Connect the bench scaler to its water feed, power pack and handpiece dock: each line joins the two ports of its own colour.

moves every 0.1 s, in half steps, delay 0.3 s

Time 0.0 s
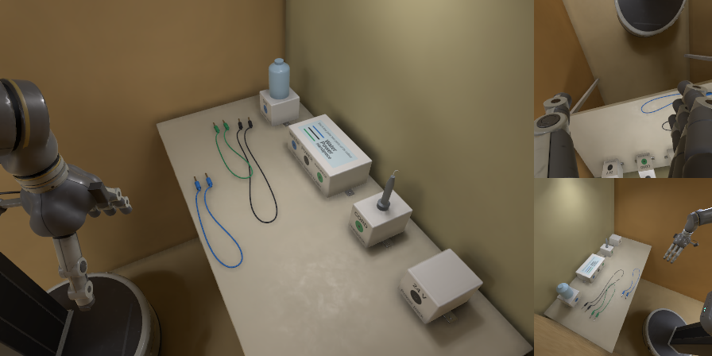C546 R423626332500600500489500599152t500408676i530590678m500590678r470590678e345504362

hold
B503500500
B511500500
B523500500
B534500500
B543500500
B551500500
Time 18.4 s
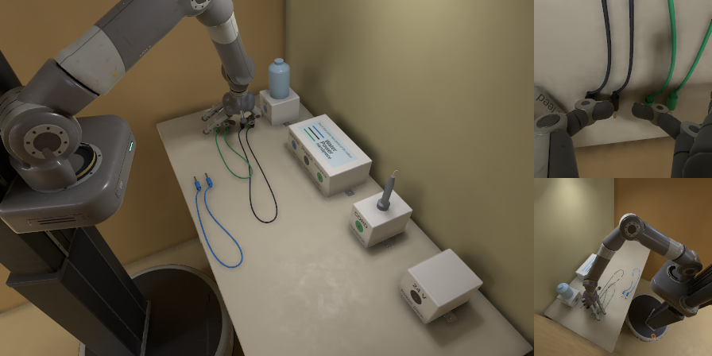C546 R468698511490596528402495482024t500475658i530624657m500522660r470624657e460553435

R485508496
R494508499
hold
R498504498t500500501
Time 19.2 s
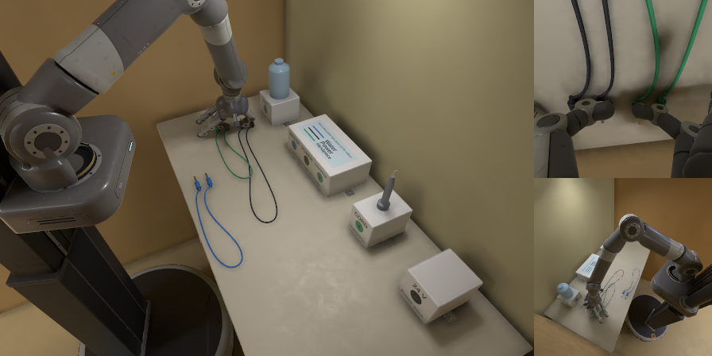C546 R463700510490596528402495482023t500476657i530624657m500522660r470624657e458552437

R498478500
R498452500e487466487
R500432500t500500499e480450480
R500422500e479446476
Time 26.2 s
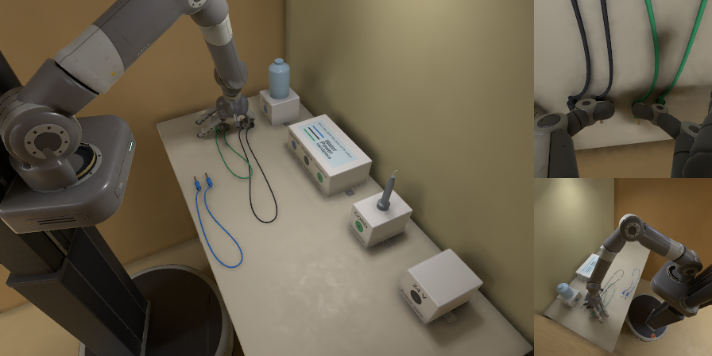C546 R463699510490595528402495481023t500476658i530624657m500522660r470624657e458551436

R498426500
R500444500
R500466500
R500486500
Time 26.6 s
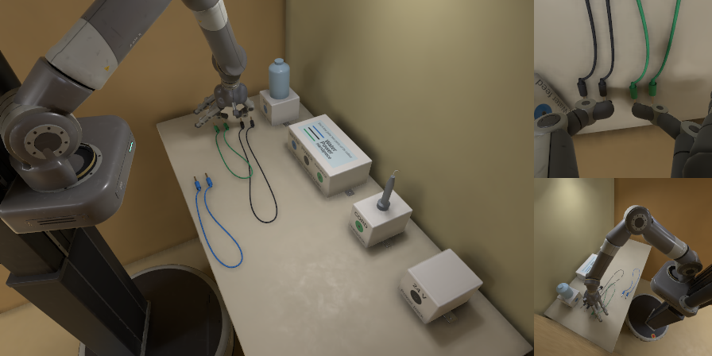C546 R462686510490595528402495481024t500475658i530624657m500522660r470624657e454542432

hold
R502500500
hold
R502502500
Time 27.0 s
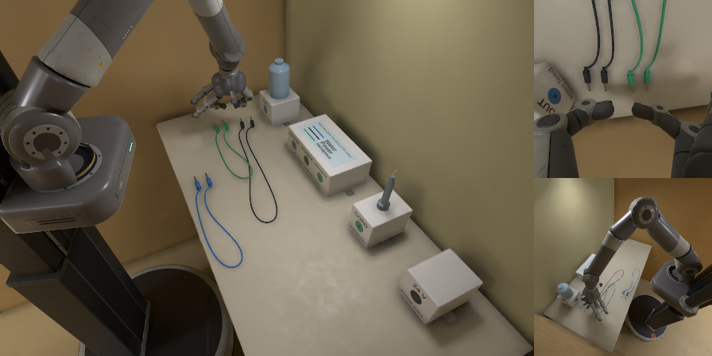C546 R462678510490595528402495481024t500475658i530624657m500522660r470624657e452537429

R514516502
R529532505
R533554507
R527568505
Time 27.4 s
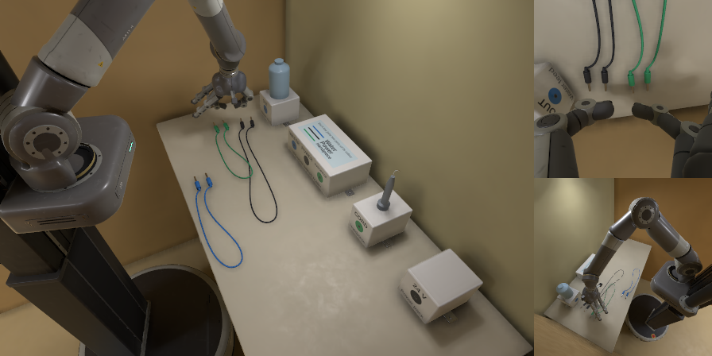C546 R463678510489595528402495481024t500475658i530624657m500522660r470624657e452537429

R517564504
R506548503
R502530500
R498518498
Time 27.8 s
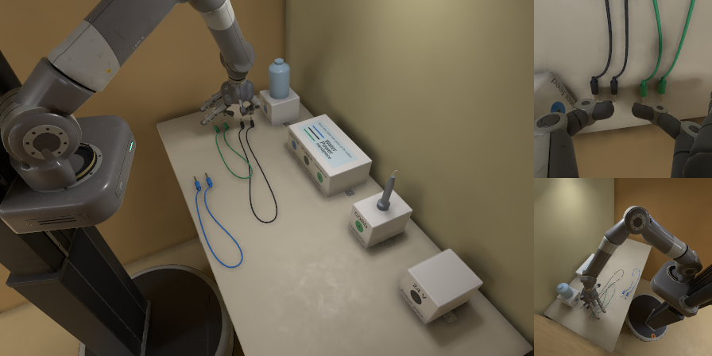C546 R469691512489596527402494481024t500475658i530624657m500522660r470624657e459550433

R494512499
R486508498
R479506496
R477506494
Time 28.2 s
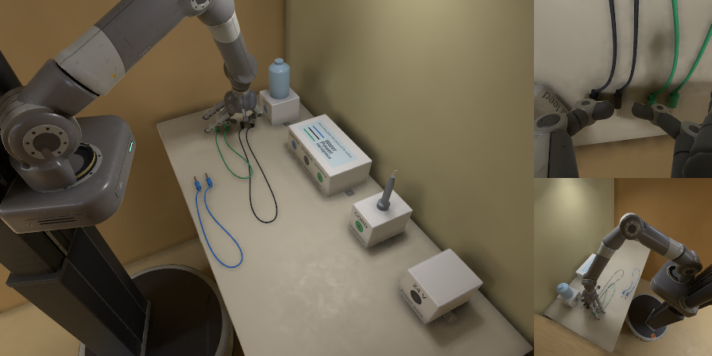C546 R470697512489595528402494481024t500475658i530624657m500522660r470624657e460553434

R479508494
R481508496
R486508498
R492508499
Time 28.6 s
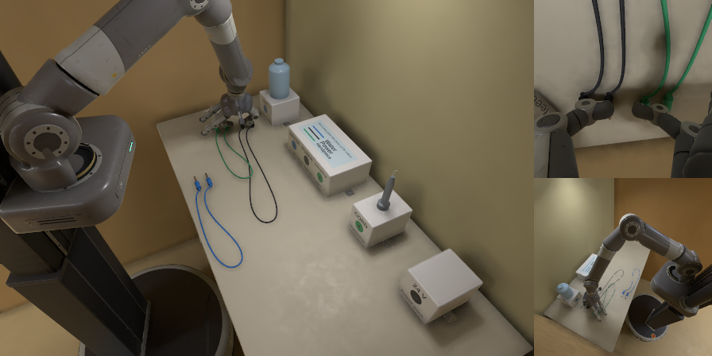C546 R465699511489595528402495481024t500475658i530624657m500522660r470624657e459553436

hold
R498504498498500500500
Rt500499501
hold
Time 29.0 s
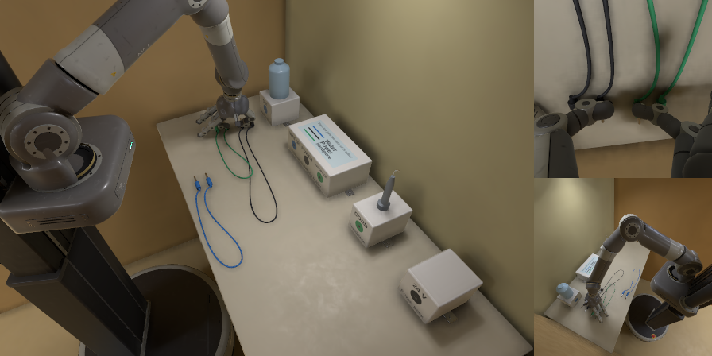C546 R463700511490595528402495481023t500476657i530624657m500522660r470624657e458553437

R500500500t500499502
R500490500
R500476500
R500454500
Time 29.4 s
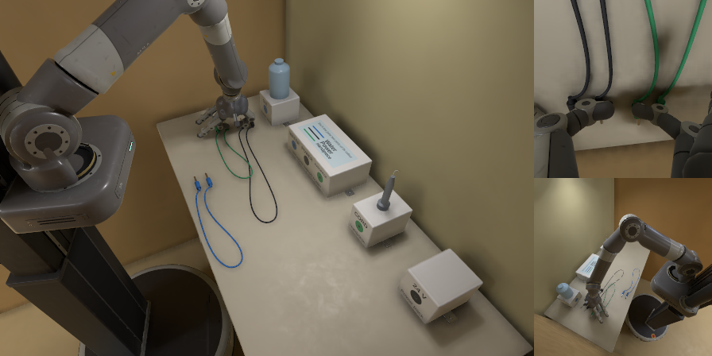C546 R463700510490596527402495481023t500476657i530624657m500522660r470624657e458553437

R500434500t500500499e482452480
R500424500e477446476
R500424500e479448474
R500444498e484462480
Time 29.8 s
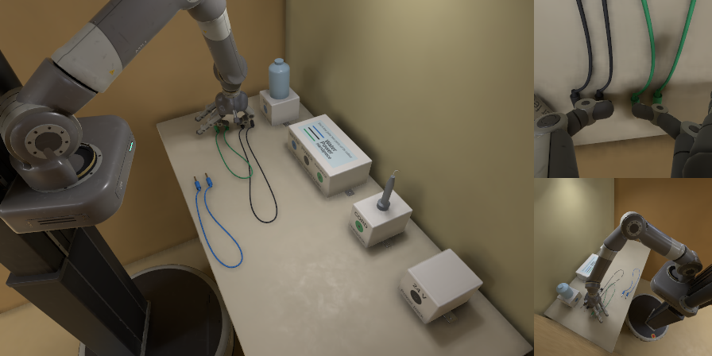C546 R463695510490596527402495481024t500475659i530624657m500522660r470624657e457549435

R500466500
R498486502
R500496502
hold
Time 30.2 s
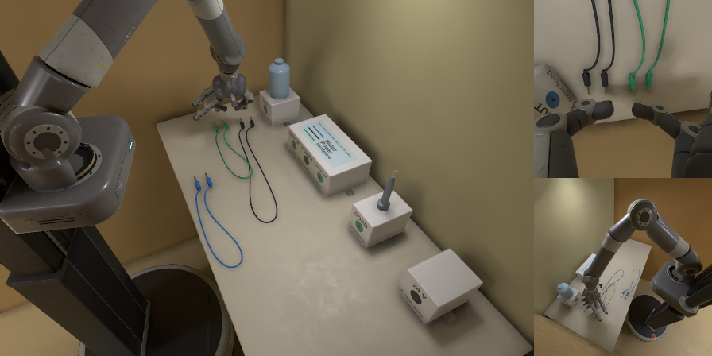C546 R463680510490596527402495481024t500475658i530624657m500522660r470624657e452538430

R500500498
R502502500
R514516502
R529534505
R535554506
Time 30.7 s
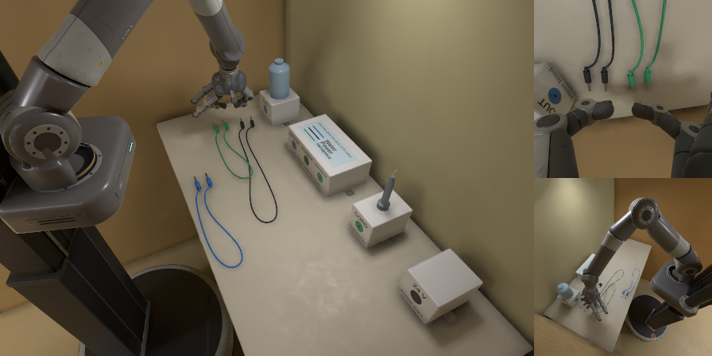C546 R462678510490596527402495481024t500475658i530624657m500522660r470624657e452537429

R529568505502500500500
R516564502
R506548501
R502530500
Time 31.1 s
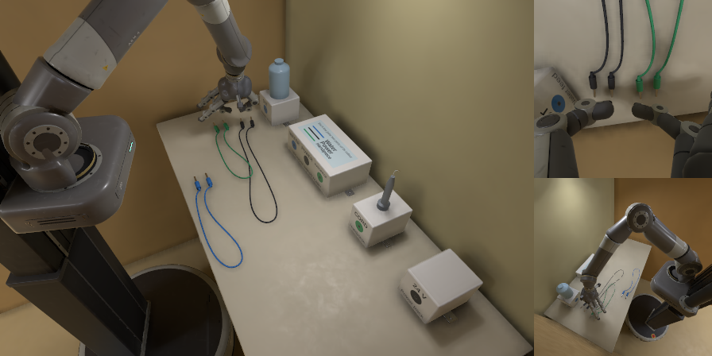C546 R468685511489596527402494481024t500475658i530624657m500522660r470624657e456544431

R498518498
R492512499
R486508498
R481506496
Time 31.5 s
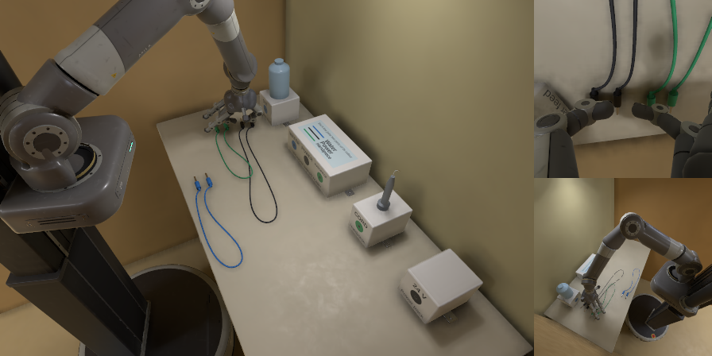C546 R470696512489596528402495481024t500475658i530624657m500522660r470624657e460552434

R479506494
R477508494
R479508496
R485508496
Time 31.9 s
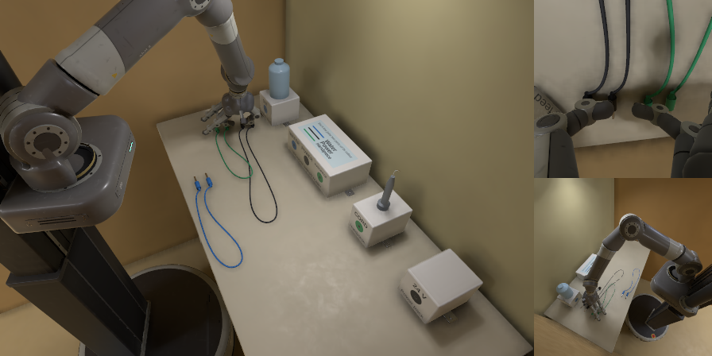C546 R467698511490595528402495481024t500475658i530624657m500522660r470624657e459553435

R492508497
hold
Rt500500501
hold
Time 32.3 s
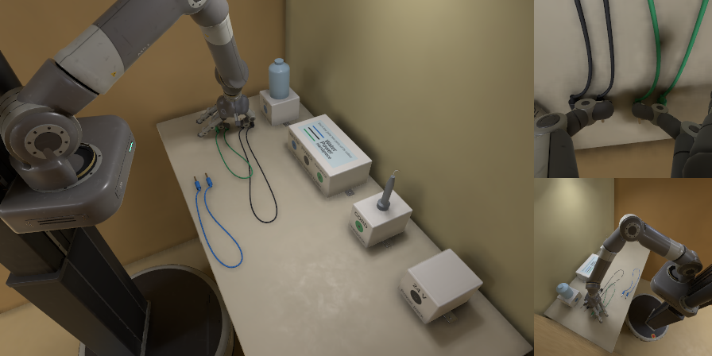C546 R463700511490595528402495481024t500475658i530624657m500522660r470624657e458553436

hold
R500492500
R500476500
R500452500
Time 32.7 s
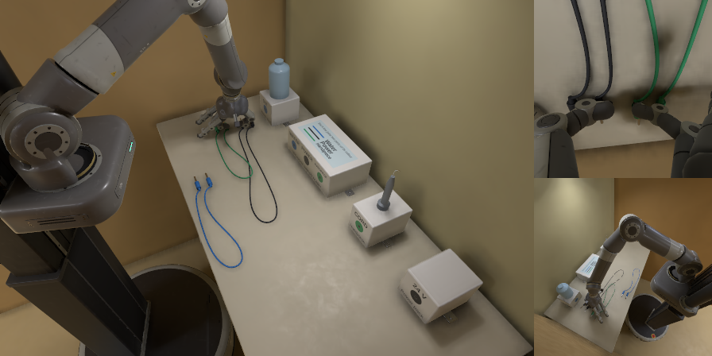C546 R463700510490595528402495481023t500476657i530624657m500522660r470624657e458553437

R500432500e484452480
R500424500e479448476
R498426500e479450474
R498444500e484464480
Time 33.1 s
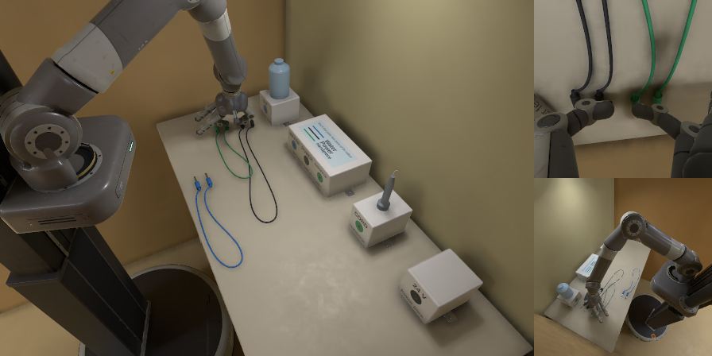C546 R463695510490595528402495481023t500476658i530624657m500522660r470624657e457549435

R500466500e491478489
R502486498e497492494
R502496500e500498498
R500500500e500502500
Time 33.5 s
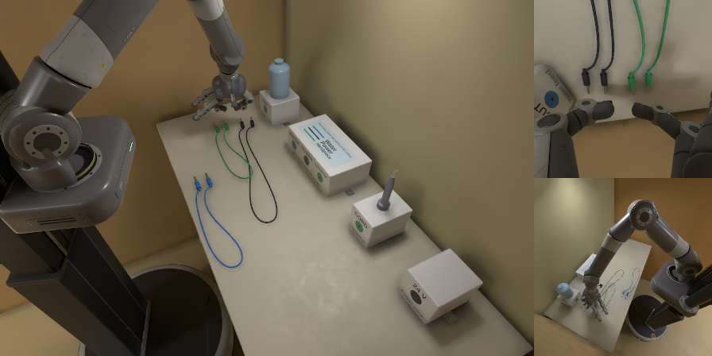C546 R462680510490595528402495481023t500476658i530624657m500522660r470624657e452538430

hold
R502502500
R514516502
R529534507
R533554509
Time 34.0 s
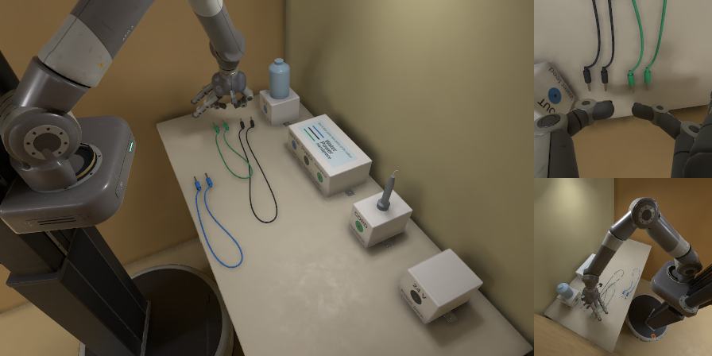C546 R462678510490595528402495481023t500476658i530624657m500522660r470624657e452537429

R527568507500498500500
R517564504
R506548501
R500532500502500500500
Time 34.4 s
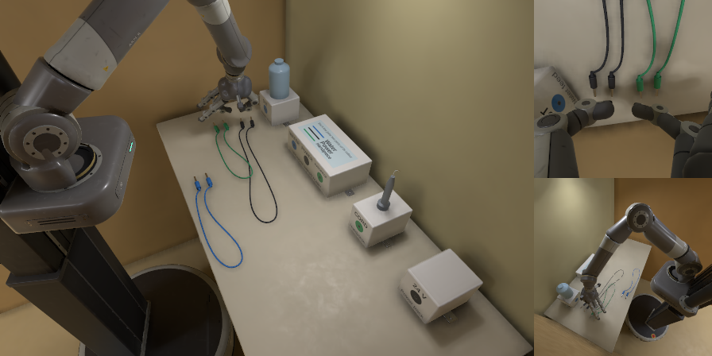C546 R468687512489596527402495481023t500476658i530624657m500522660r470624657e458547432

R498518500
R494510499
R488506497
R479506494
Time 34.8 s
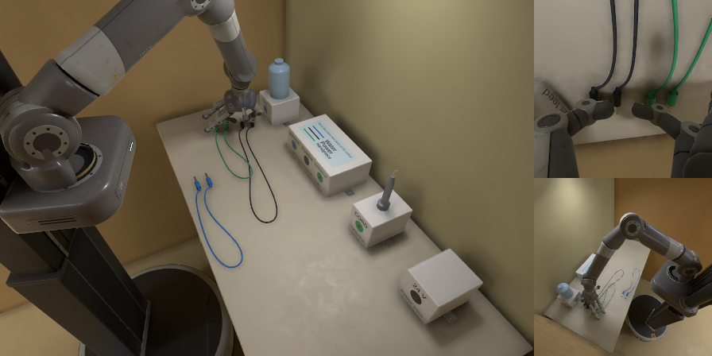C546 R470696512489595528402494480023t500476658i530624657m500522660r470624657e460553434

R477506494
R477508494
R479508496
R486508498
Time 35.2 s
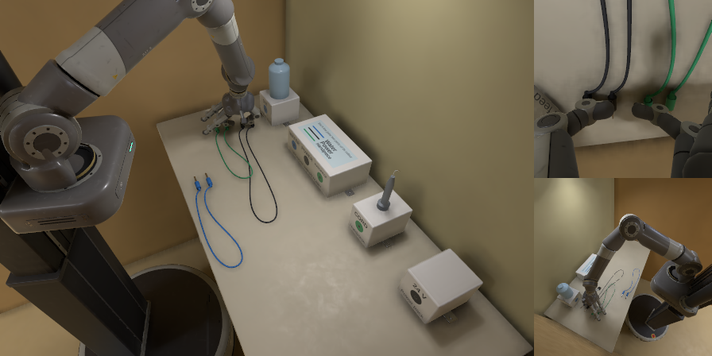C546 R467698512489595528402494480023t500476658i530624657m500522660r470624657e460553435

R494508499
R498508498
R498506498
hold
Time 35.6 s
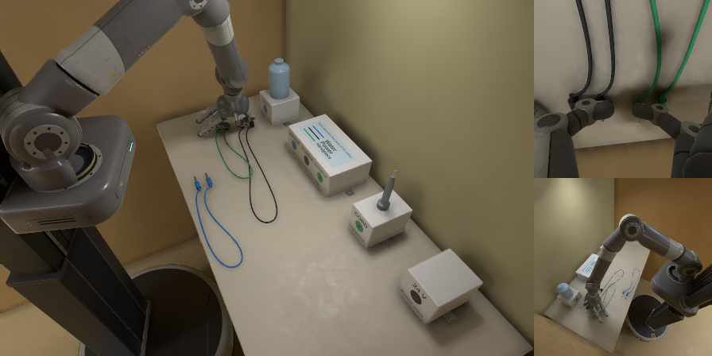C546 R463700511489595528402495480023t500476658i530624657m500522660r470624657e459553436

Rt500499501
R500504498
R500494498e496494502
R500482498e494484497
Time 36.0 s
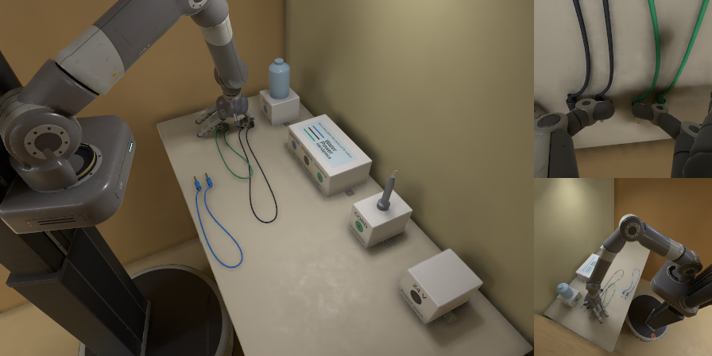C546 R462700511490595528402495480023t500476657i530624657m500522660r470624657e458553436

R500456500
R500434500
R500422500
R500424500
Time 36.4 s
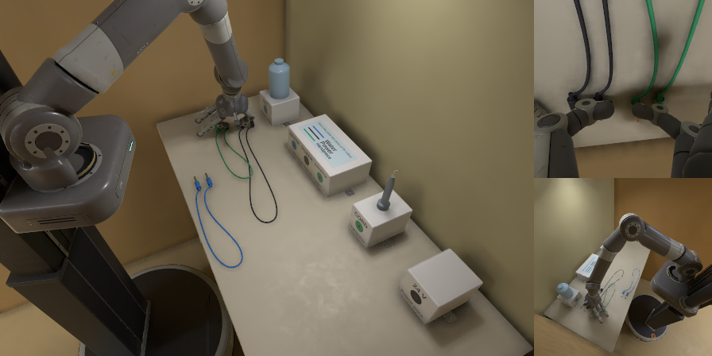C546 R462699511489595528402495480023t500476658i530624657m500522660r470624657e457551436

R500442500
R500464500
R500484500
hold
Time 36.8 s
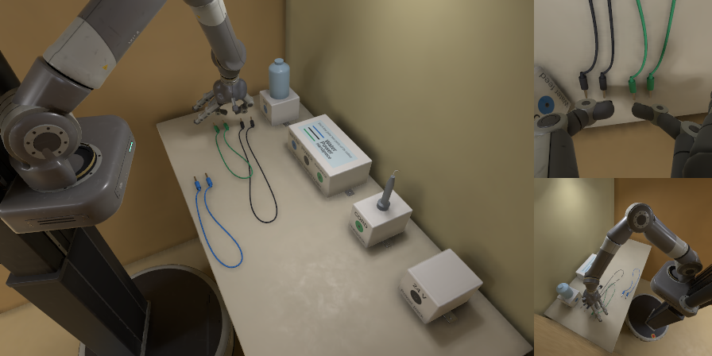C546 R462683511489595528402495480023t500476658i530624657m500522660r470624657e454540431

hold
R514516502
R531534505
R535556504
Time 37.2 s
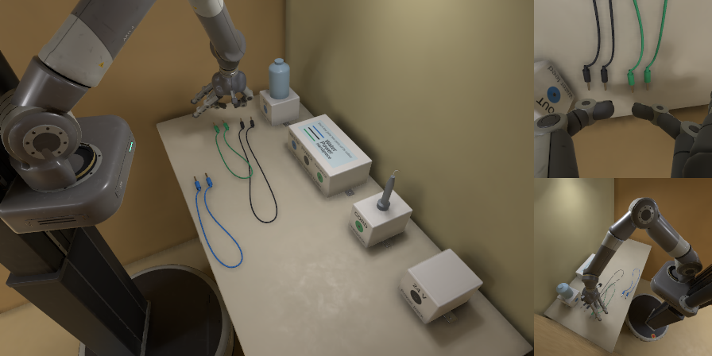C546 R462678511489595528402495480023t500476658i530624657m500522660r470624657e453537429

R528568503
R516562500
R506548499
R502532500500500498500
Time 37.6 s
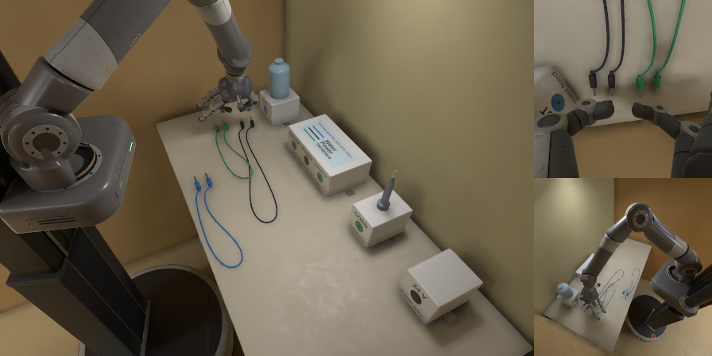C546 R467685512489595528402494480023t500476658i530624657m500522660r470624657e457544431

R500520500
R492510499
R486506498
R481506496
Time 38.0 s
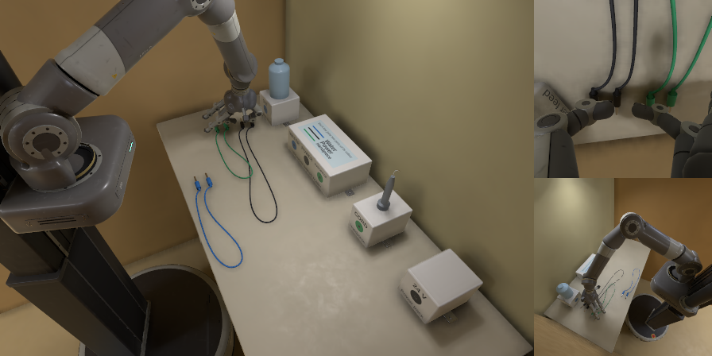C546 R470696512489595528402494480023t500476658i530624657m500522660r470624657e461553434

R477508494
R477508494e487496511
R479508494
R486508498
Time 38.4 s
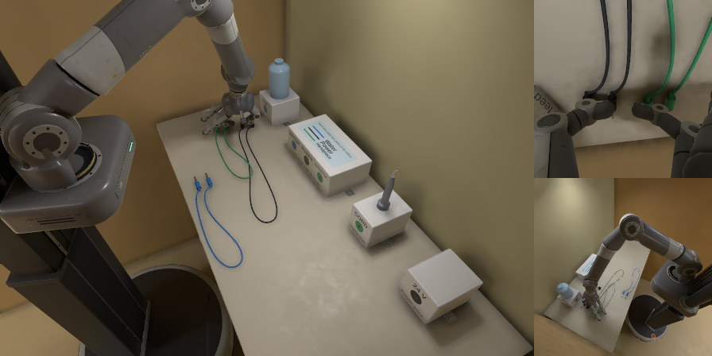C546 R466699511489596528402495480023t500476658i530624657m500522660r470624657e459553435

R492508499
hold
hold
hold
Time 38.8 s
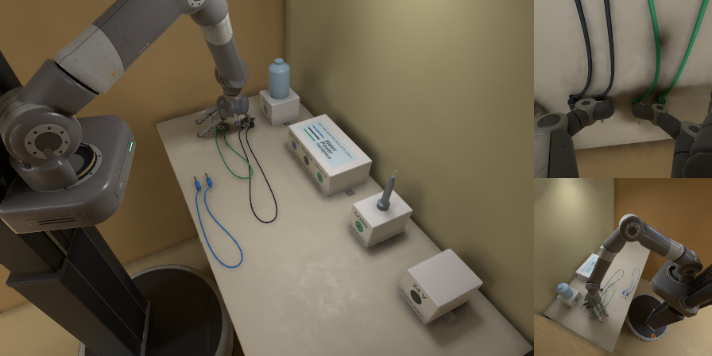C546 R463700510490596528402495480023t500476658i530624657m500522660r470624657e458552437

R500492500
R500478500
R500452500
R500432498
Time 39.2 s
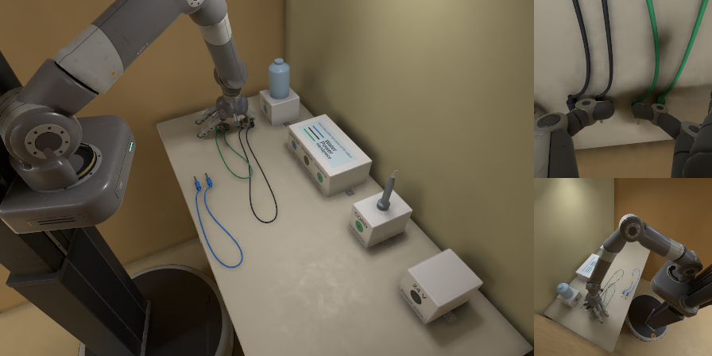C546 R463700510490596528402495480023t500476658i530624657m500522660r470624657e457552437

R500424498
R498426500
R498444500
R500466500
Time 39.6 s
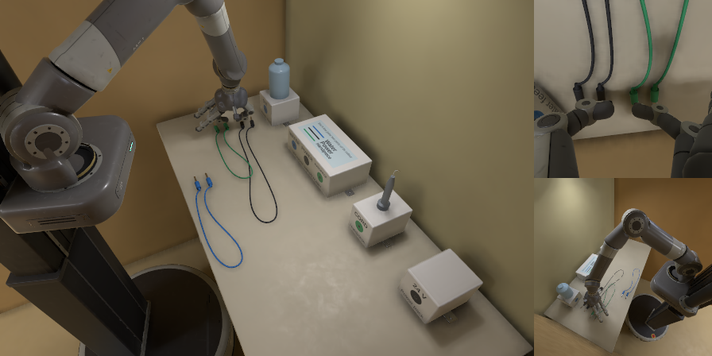C546 R462691510490595528402495480023t500476658i530624657m500522660r470624657e456546433

R502486500
hold
R500500500
hold
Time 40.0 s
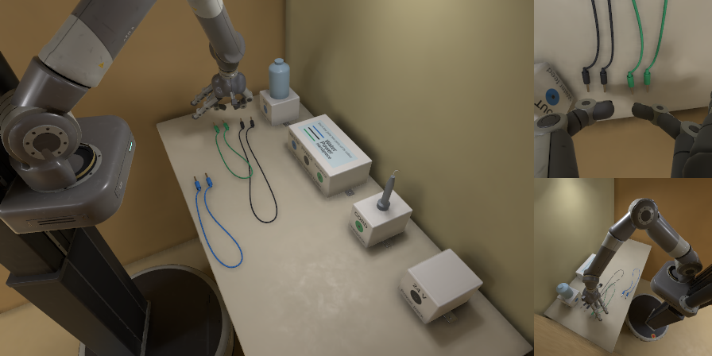C546 R462678510489596528402495480023t500476658i530624657m500522660r470624657e452537429

R502502500
R514514502
R529532505
R533554507e524546520
R527568505500502500500e525554524
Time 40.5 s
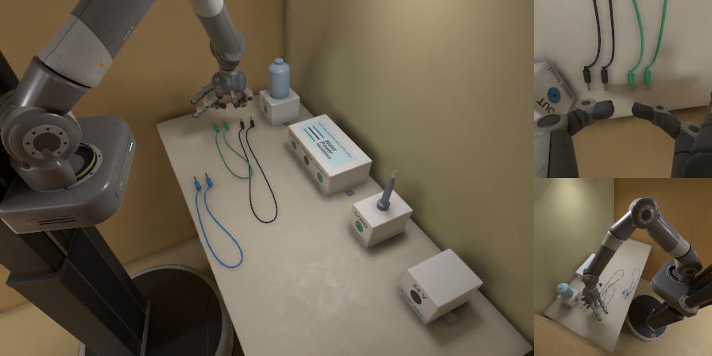C546 R463678510489596528402495480023t500476658i530624657m500522660r470624657e453537429

R514562502e520548520
R506548501e514536515
R502532500e507524509
R500520498e503514506
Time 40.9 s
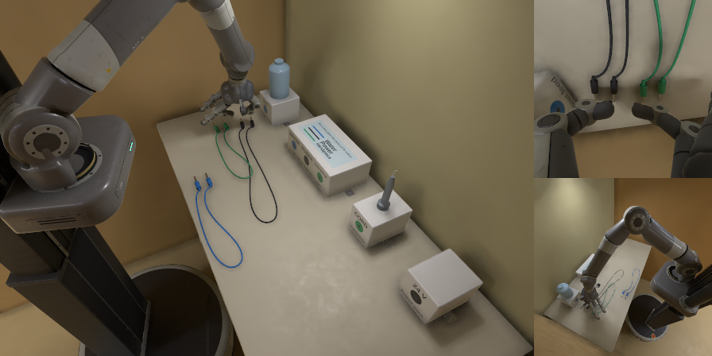C546 R469689512489596527402494480023t500476658i530624657m500522660r470624657e458547432

R494510499e500504504
R488506497e496498504
R481506496e494498505
R477508494e492496505
